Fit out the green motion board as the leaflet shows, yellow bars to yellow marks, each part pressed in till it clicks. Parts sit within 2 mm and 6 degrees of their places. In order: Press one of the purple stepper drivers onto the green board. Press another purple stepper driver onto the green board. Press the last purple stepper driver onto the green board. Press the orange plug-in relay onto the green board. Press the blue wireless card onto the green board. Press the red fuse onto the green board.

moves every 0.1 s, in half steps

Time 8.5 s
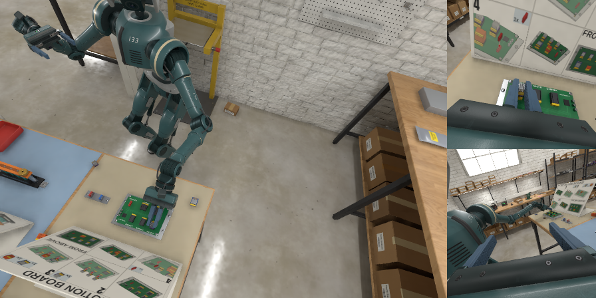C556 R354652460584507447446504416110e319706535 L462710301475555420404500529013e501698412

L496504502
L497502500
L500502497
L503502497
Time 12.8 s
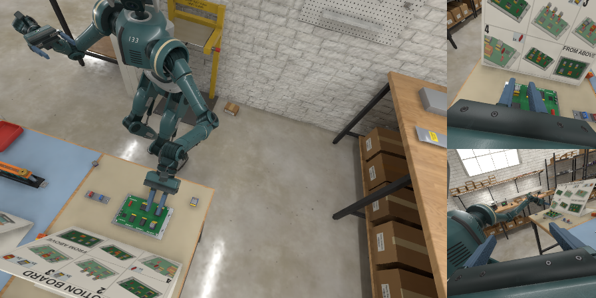C556 R354652460584507447447504416110e319706535 L464693308475555420404499529027e508693413

B503505511
B506511524
B509516537
B511521549
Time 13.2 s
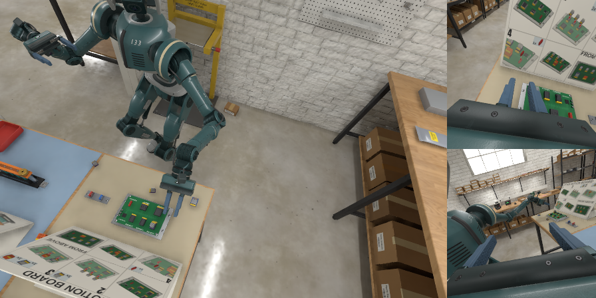C556 R361652449589507454454504412110e319706523 L483693306482555419402499521027e516693414

B513526558
B515530566
B516532572
B517533576
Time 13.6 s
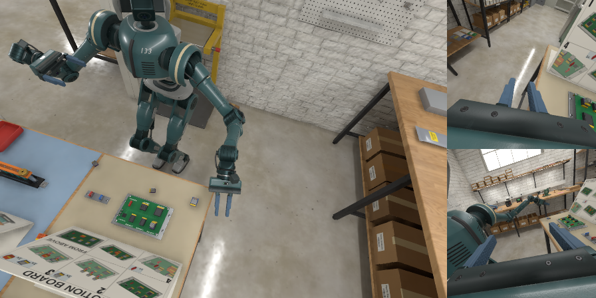C556 R382652423596507473473504404110e325706489 L530693308499555417400499501027e539693420

B517534577
B517534576
B516533574
B515530569
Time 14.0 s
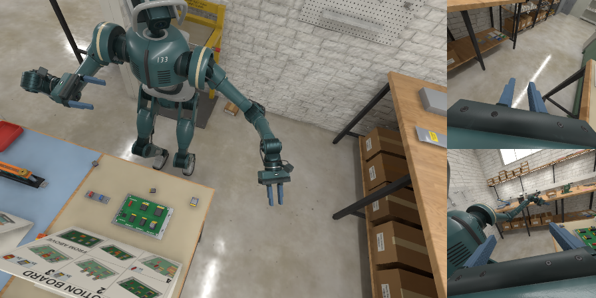C556 R410652400600507495495504400110e341706452 L581693321517555418402499479027e565693432

B513527561
B512523552
B510518542
B507513531
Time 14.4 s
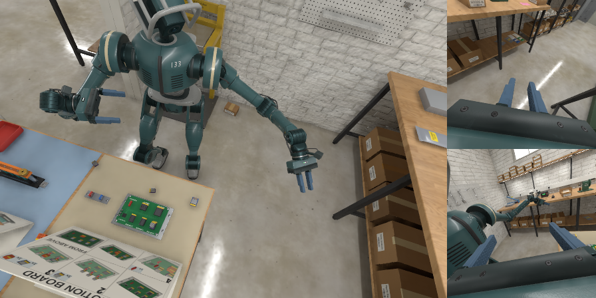C556 R432652389599507510509504401110e357706427 L612693335529555422406499465027e581693445

B504507517
hold
hold
hold
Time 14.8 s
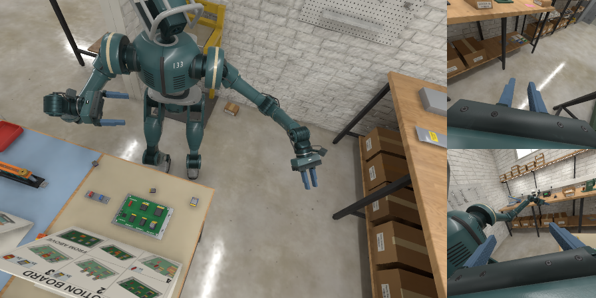C556 R434652388599506511511504401110e360706423 L615693337530555422407499463027e583693447

hold
hold
hold
R508520483499500507460
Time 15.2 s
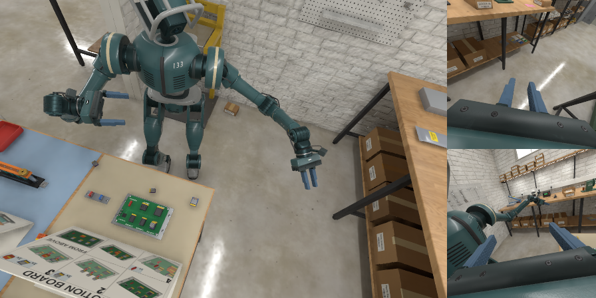C556 R434652387599507511511504401110e360706424 L615693337530555422407499463027e583693447

R517540461498500514460
R525556444497500521460
R527568435495502526460
R528574428494502527466
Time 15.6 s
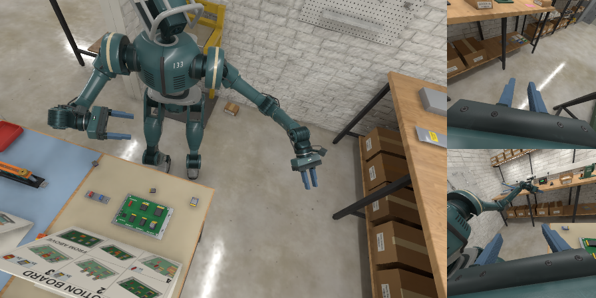C556 R439665375597523511510503401077e362703419 L615693337530555422407499463027e583693447

R529576427496502528500
R529576427496502528500
R528574428496502528500
R527574427494502530500
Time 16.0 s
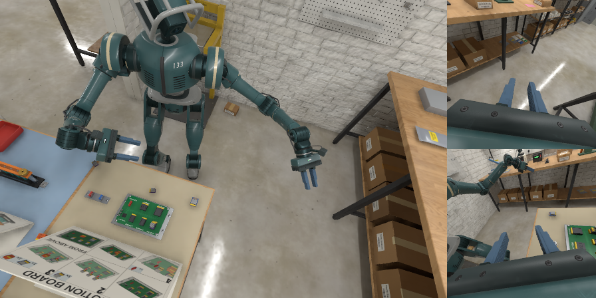C556 R445681359590542510509503400056e368698411 L615693337530555422407499463027e583693447

R525574425494502530500
R525574425494502527500
R525572428494502527500
R523566437495502526500
